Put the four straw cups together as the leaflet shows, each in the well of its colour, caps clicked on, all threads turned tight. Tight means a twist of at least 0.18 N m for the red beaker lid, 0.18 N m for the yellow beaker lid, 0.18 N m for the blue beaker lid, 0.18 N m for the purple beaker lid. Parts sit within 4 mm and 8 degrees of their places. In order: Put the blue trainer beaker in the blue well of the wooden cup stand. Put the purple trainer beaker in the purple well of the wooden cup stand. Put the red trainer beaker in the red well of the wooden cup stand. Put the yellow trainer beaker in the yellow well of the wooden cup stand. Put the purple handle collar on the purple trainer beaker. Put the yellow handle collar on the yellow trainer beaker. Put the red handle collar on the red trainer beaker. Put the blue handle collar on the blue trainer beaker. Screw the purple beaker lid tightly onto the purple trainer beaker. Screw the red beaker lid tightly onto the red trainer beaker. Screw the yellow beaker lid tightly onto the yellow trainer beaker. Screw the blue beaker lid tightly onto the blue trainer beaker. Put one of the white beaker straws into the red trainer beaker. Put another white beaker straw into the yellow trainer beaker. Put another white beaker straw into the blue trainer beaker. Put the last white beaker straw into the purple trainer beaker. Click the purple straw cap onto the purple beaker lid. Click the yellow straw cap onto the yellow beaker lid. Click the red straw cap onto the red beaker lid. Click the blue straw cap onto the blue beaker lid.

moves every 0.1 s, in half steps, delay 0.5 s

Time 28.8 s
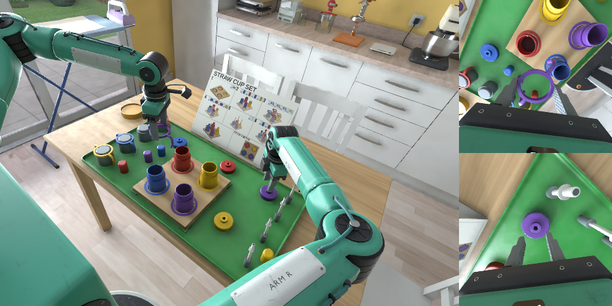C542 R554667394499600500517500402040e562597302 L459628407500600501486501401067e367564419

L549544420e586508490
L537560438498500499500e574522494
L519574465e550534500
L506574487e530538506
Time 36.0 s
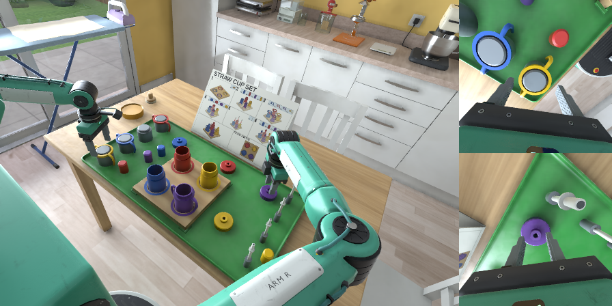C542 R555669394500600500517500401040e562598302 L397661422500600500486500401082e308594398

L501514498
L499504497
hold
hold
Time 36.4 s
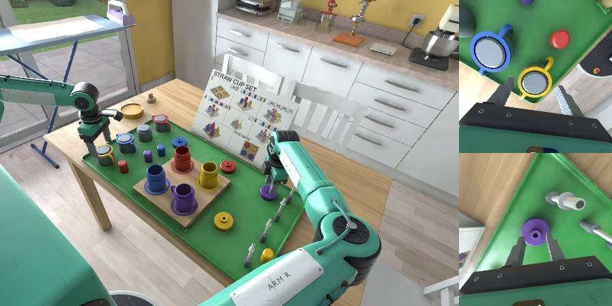C542 R555669394500600500517500401040e562598302 L397665423500600500486500401082e309594399

L501498498501500498470
hold
L499498497500500500500
hold
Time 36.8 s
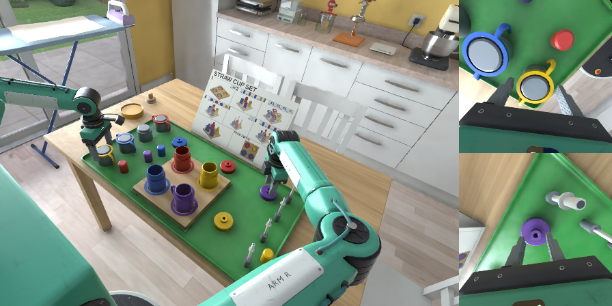C542 R555669394500600500517500401040e562598302 L397667422500600500486500401082e309594399

L501494498
L501472498
L502446497
L506422494
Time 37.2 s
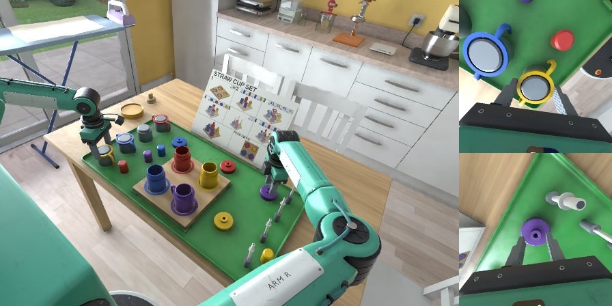C542 R555669394500600500517500401040e562598302 L397667422500600500486500401067e309595399

L520410492e518470512
L553422485
L583444481
L596458475
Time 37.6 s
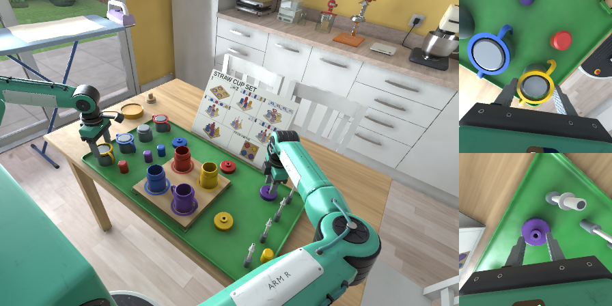C542 R555669394500600500517500401040e562598302 L398661423500600500486500401067e308594399

L599464475
L600466473e599444542
L600470473
L602470474
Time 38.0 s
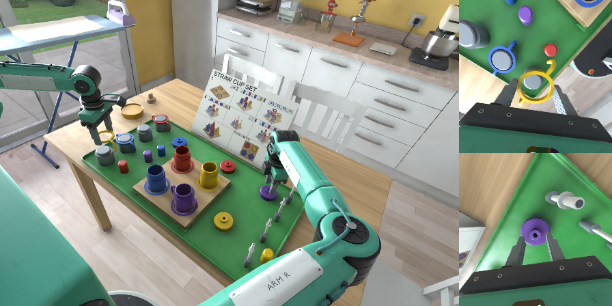C542 R555669394500600500517500401040e562598302 L408645420500600500486500401067e317585405

L600474476
L602476474e608466519
L602478474e610466511
L602478474e609472506
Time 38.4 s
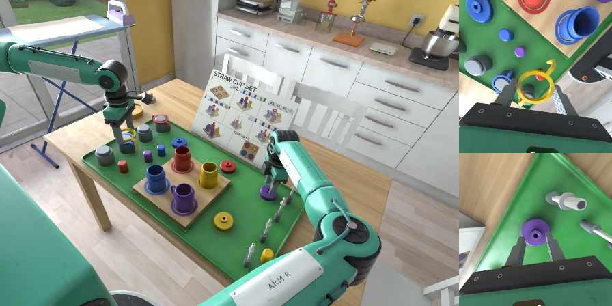C542 R555669394500600500517500401040e562598302 L431638415500600500486500401067e338574414

L602482474e607482502
L602486474e608490497
L602490474e609492491
L602496474e607498487
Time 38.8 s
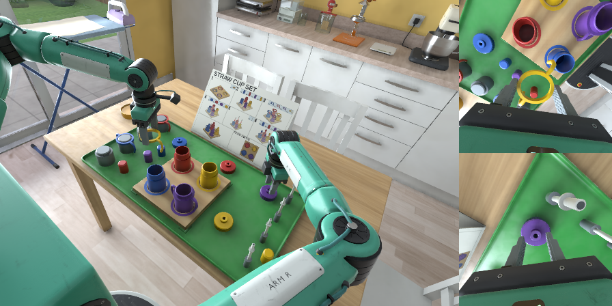C542 R555669394500600500517500401040e562598302 L454633410500600500486500401067e362566419

L600504476e605506484
L592526477e600518483
L577548482e584528486
L543570490
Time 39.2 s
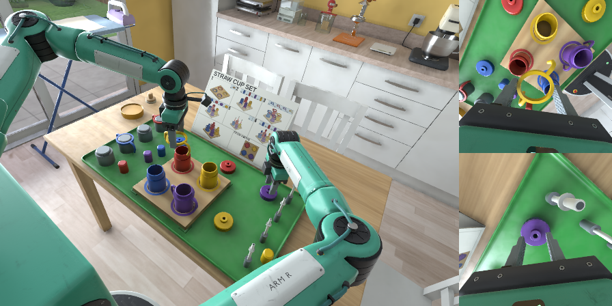C542 R555669394500600500517500401040e562598302 L477630405499600500486500401067e386562418

L511580498
L496572499
L496552499
L497526501500500500500e509514501
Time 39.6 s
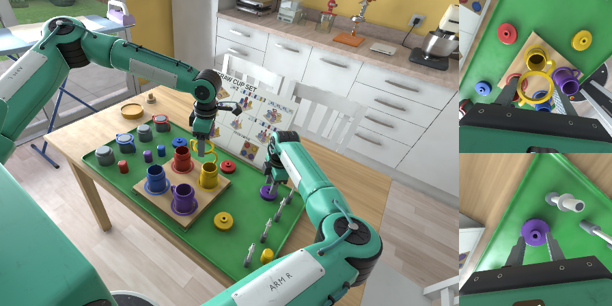C542 R555669394500600500517500401040e563598302 L499637400500600500486500401067e407565414

hold
L497498498
hold
L497500501499500497500
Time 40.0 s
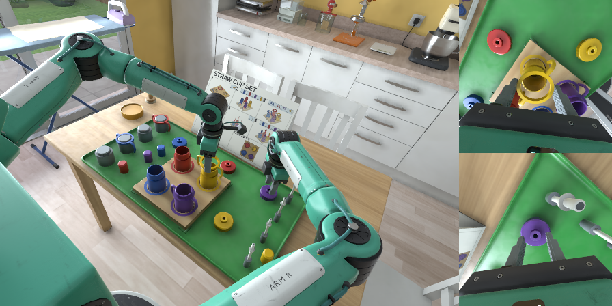C542 R555669394500600500517500401040e563598302 L499651400500600500486500401067e410573416

L497504501498500484500
L494506501496500473500
L494504501496500478500
L500500500
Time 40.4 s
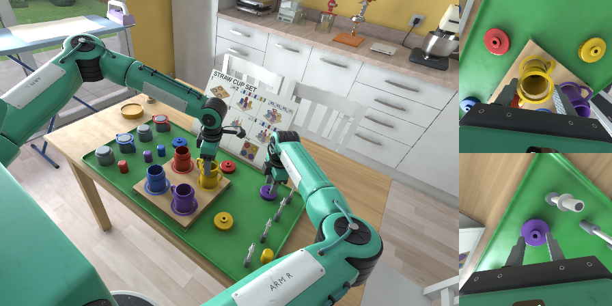C542 R555669394500600500517500401040e563598302 L499652400500600500486500401067e410573416

L509498497
L512502496501500503500
L503524499503500517500
L493540500506500528500e558506481
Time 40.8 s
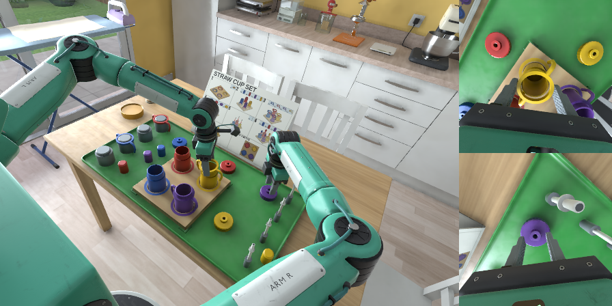C542 R555669394500600500517500401040e563598302 L498653400515599498486500401067e402575419

L492530497504500519500
hold
hold
hold
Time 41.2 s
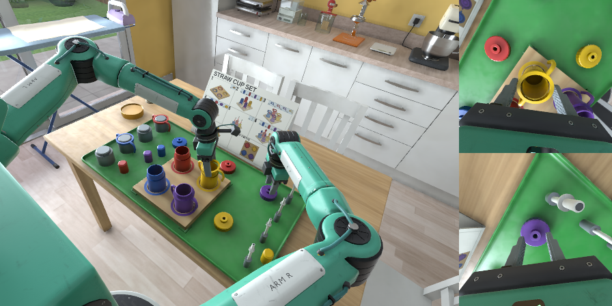C542 R555669394500600500517500401040e563598302 L500657400506600499486500401067e407576418

L498500499499500502515
hold
L498500499
hold
